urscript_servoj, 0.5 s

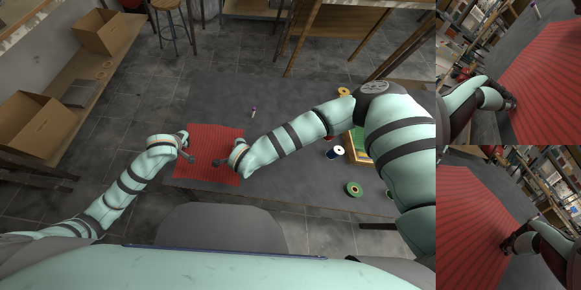R joints 83 31 -107 118 60 -102 160, 390 -51 16, 0 0 -100, 100 -10 0, 0, tips 12 42 104, 18 43 106, 3 39 105. L joints 12 25 -29 124 32 -98 66, 409 148 17, 0 0 -100, -100 9 0, 0, tips 12 -37 105, 18 -46 106, 4 -52 105. Torso joints 220. Base. Camera 141 4 582, 44 3 -90, 5 -100 -1
servoj([1.4520, 0.5477, -1.8729, 2.0647, 1.0387, -1.7812, 2.7915]) # right
rq_move(255) # right
set_thumb([0.012, 0.042, 0.104]) # right
set_index([0.018, 0.043, 0.106]) # right
set_middle([0.003, 0.039, 0.105]) # right
servoj([0.2074, 0.4385, -0.5140, 2.1601, 0.5554, -1.7041, 1.1454]) # left
rq_move(255) # left
set_thumb([0.012, -0.037, 0.105]) # left
set_index([0.018, -0.046, 0.106]) # left
set_middle([0.004, -0.052, 0.105]) # left
set_torso([0.220])
set_base([0.000, 0.000, 0.0000])

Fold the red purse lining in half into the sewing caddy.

servoj([1.4490, 0.5421, -1.8718, 2.0555, 1.0370, -1.7783, 2.7882]) # right
rq_move(254) # right
set_thumb([0.012, 0.039, 0.103]) # right
set_index([0.018, 0.041, 0.105]) # right
set_middle([0.003, 0.042, 0.105]) # right
set_index([0.017, -0.042, 0.106]) # left
set_middle([0.004, -0.042, 0.105]) # left
set_base([0.000, 0.000, 0.0001])
